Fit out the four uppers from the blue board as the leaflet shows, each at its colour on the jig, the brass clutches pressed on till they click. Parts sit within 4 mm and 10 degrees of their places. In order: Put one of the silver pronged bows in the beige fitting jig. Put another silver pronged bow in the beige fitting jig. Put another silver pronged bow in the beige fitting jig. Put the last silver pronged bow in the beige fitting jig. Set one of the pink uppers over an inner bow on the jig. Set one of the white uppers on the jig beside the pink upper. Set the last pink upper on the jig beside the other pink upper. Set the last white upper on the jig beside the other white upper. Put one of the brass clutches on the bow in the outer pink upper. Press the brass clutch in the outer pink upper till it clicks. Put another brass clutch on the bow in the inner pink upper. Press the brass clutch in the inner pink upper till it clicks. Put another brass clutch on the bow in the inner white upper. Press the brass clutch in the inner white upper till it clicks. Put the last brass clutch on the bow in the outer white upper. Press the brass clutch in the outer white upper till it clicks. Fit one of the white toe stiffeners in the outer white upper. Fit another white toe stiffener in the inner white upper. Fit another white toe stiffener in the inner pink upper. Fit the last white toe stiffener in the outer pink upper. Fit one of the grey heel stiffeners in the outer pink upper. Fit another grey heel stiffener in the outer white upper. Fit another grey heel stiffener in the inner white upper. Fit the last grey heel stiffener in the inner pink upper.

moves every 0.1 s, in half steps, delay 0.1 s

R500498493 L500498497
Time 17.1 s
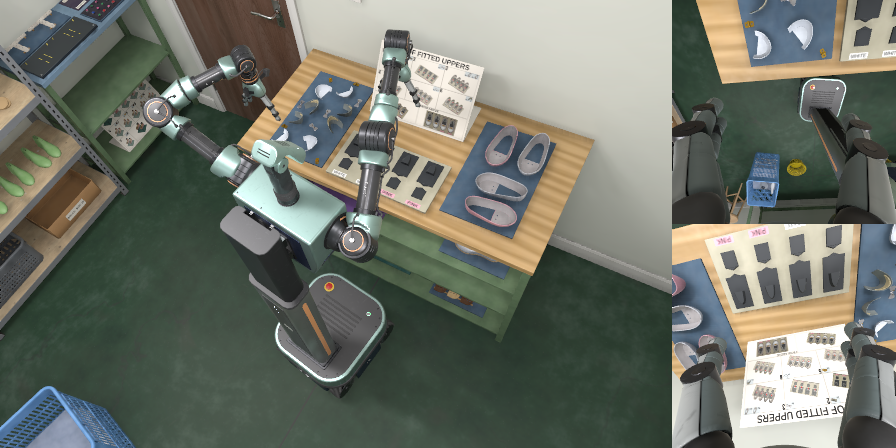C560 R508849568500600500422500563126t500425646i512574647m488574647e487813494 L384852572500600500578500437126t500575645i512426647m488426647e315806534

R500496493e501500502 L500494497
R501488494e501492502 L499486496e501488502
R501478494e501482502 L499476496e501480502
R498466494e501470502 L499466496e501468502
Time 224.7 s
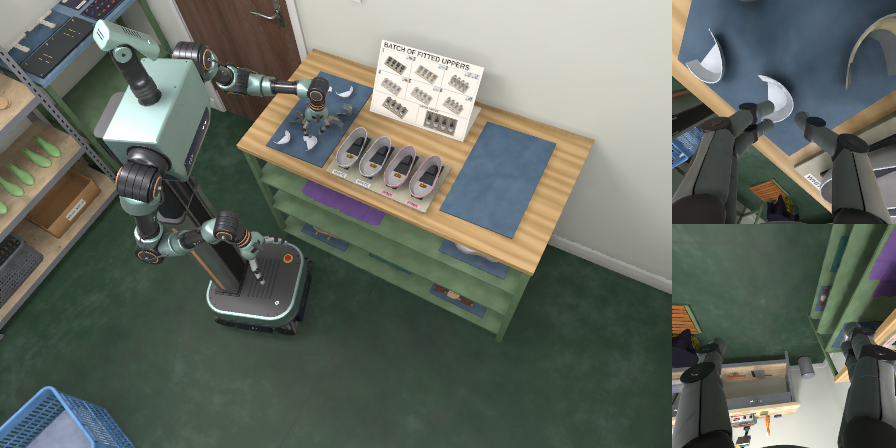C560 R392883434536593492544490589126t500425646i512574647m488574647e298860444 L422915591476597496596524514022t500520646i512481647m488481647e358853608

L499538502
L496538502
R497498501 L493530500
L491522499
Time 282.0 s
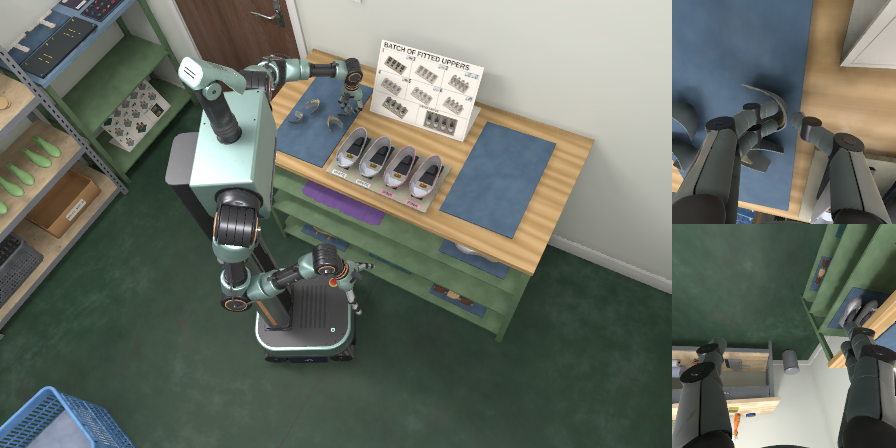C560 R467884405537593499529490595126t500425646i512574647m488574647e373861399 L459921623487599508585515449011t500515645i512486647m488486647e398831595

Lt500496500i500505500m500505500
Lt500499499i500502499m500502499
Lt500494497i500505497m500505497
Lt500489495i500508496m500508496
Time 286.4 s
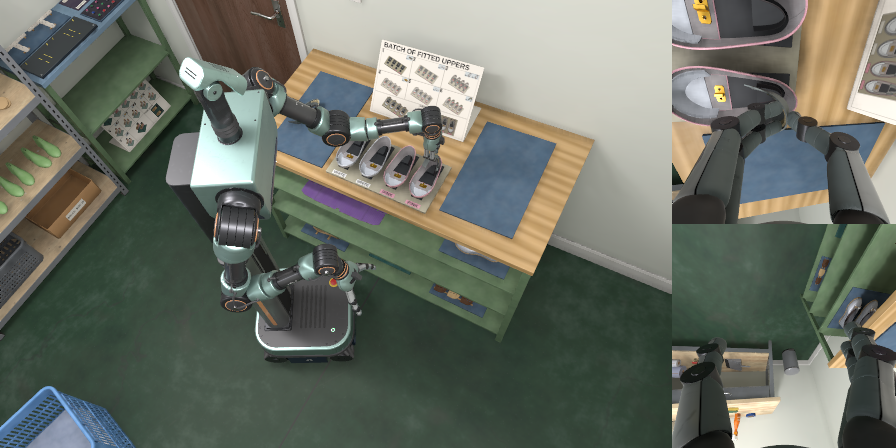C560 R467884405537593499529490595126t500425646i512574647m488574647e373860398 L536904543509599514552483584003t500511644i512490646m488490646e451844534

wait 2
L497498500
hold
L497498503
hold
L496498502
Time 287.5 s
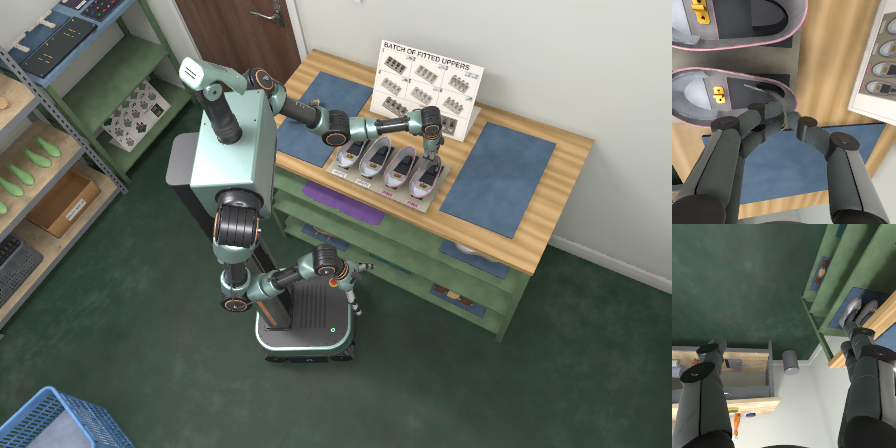C560 R467884405537593499529490595126t500425646i512574647m488574647e373860398 L536905544509599514552483584003t500511644i512490646m488490646e451844534

L496532502
L499534501500502500500
L500528500
L497520500t500492497i500507498m500506498
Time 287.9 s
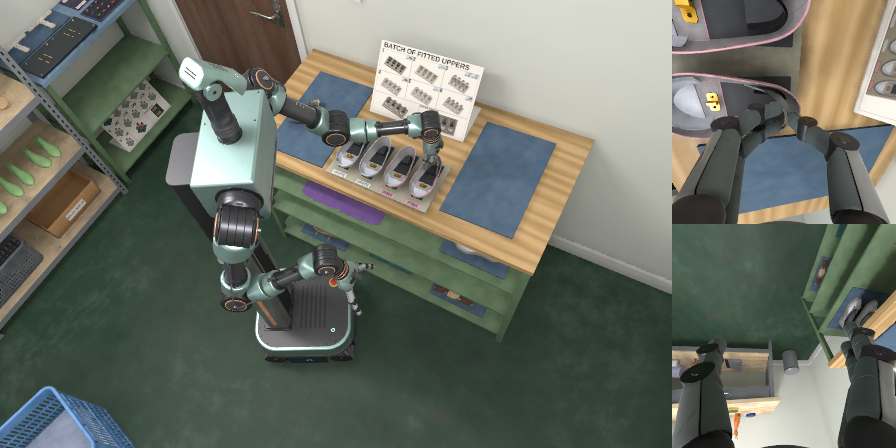C560 R467884405537593499529490595126t500425646i512574647m488574647e373860398 L536911544509598515554483582003t500511645i512490646m488490646e452844534

L497508500t500497499i500502499m500502499
Lt500501500i500499500m500499500
Lt500502500i500498500m500498500
Lt500503500i500497500m500497500
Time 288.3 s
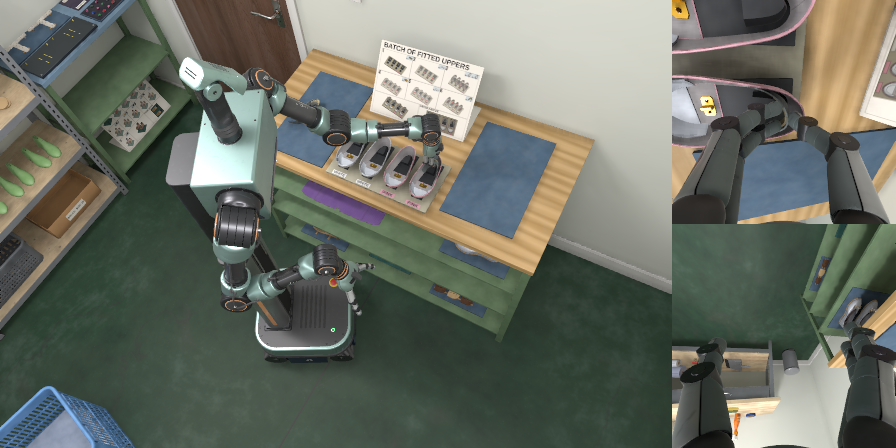C560 R467884405537593499529490595126t500425646i512574647m488574647e373860398 L536914544510598515554483582005t500512645i512490646m488489646e452843534

Li500497500
Lm500498500
Lt500501500i500497500m500498500
Lt500501500m500498500
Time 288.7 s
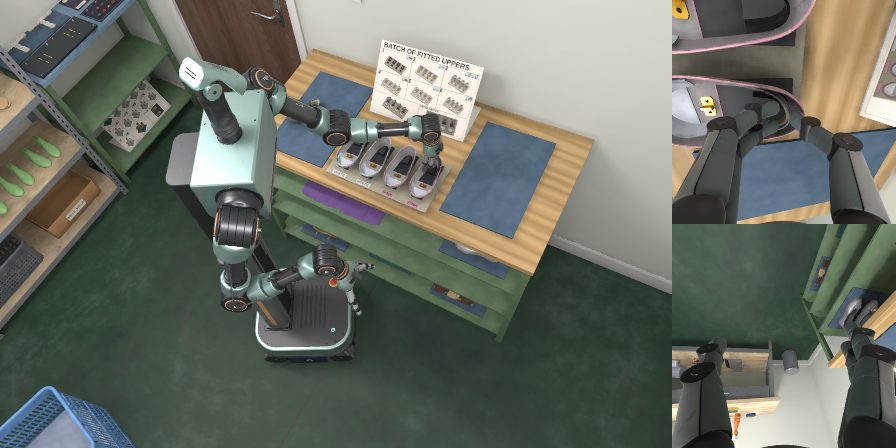C560 R467884405537593499529490595126t500425646i512574647m488574647e373860398 L536914544510598515554483582011t500515645i512487646m488487646e452843534

L497496500
L499492501t500501500
L500488503m500499500
L502486504t500501500
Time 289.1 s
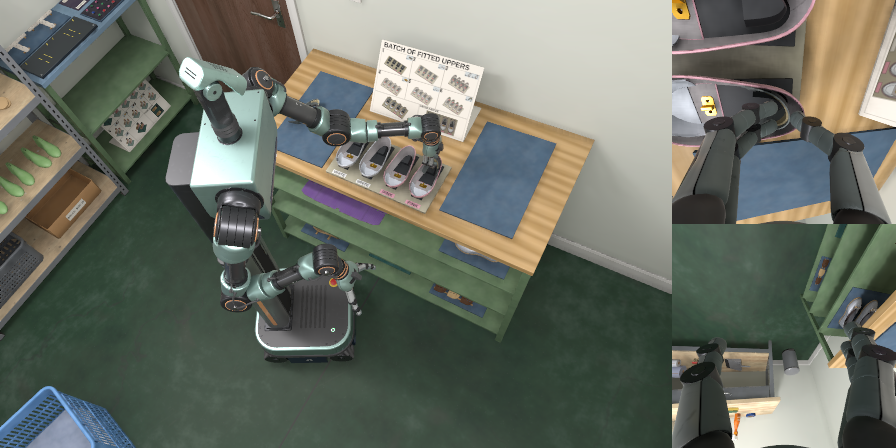C560 R467884405537593499529490595126t500425646i512574647m488574647e373860398 L536914544510598515554483582013t500516645i512485646m488485646e452843534

L500490503
L499494501
hold
hold
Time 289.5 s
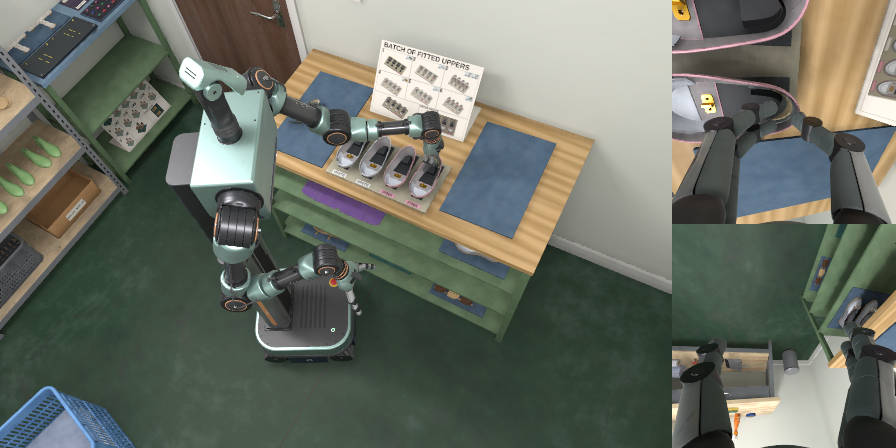C560 R467884405537593499529490595126t500425646i512574647m488574647e373860398 L537912545510598514554483582015t500516645i512485646m488484646e452843534

L497490500t500505500i500495500m500496500
L497484500
L493484504499490499500m500496500
L489488512497478497500
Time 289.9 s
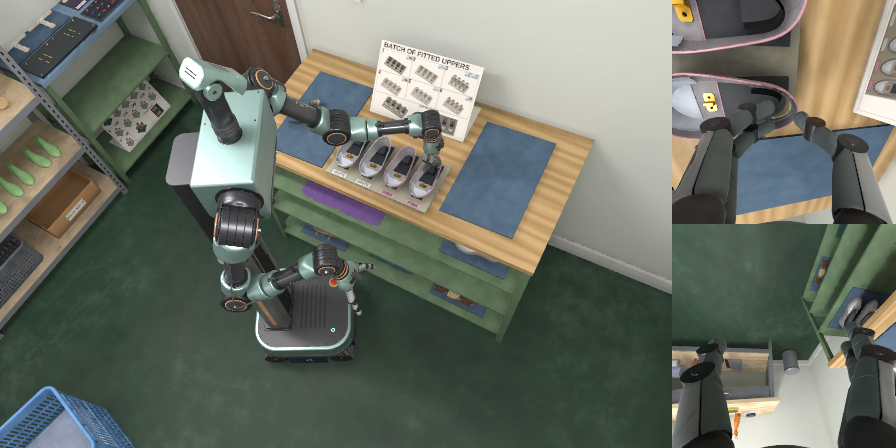C560 R467884405537593499529490595126t500425646i512574647m488574647e373860398 L537910545510598514554483582022t500520645i512481646m488482646e452843534

L482494522494460497500
L474496530491442495500
L470494538491426492500
L463496545491412492500
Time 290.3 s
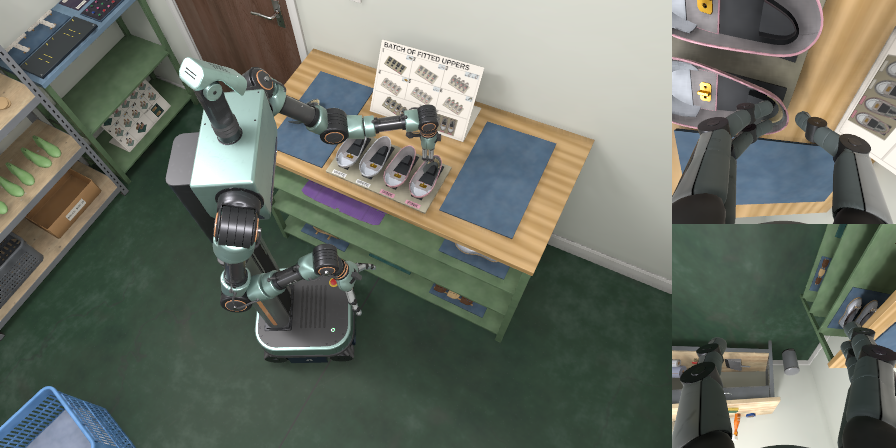C560 R467884405537593499529490595126t500425646i512574647m488574647e373860398 L533909550508599513523486596024t500521645i512480646m488480646e449845537

L463496545493408493500
L460498548491404495500
L463496548493404493500
L463496548493404493500
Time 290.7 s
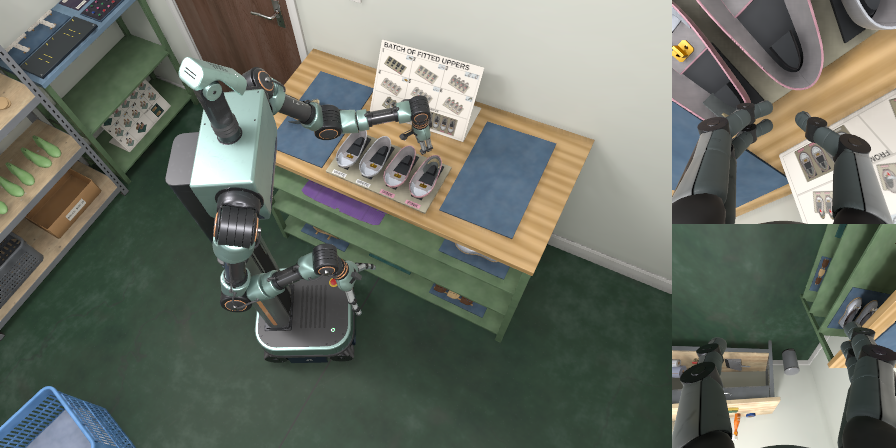C560 R467884405537593499529490595126t500425646i512574647m488574647e373860398 L525909560505599512457492590024t500521645i512480646m488480646e444848545

L462498546494406495500
L462498546494404495500
L462498546496404496500
L462498546496404496500
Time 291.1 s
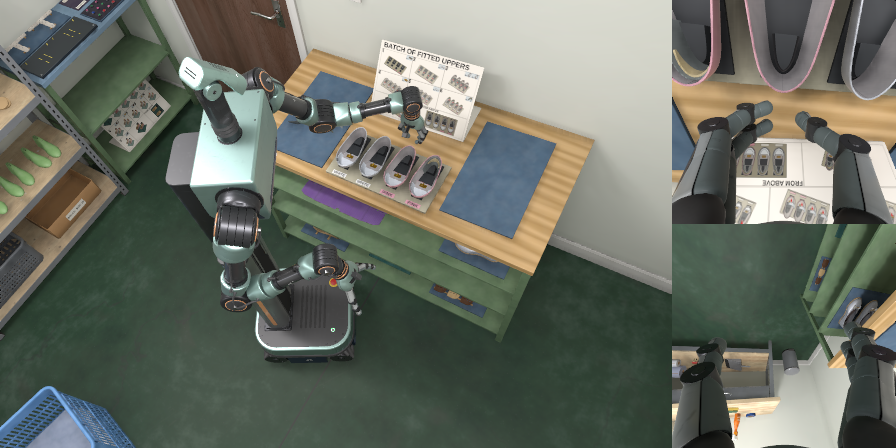C560 R467884405537593499529490595126t500425646i512574647m488574647e373860398 L518908570502600510409498541024t500521645i512480646m488480646e438849553

L462498546498404496500
L462498546498404496500
L463496545498404496500
L462496546500402497500
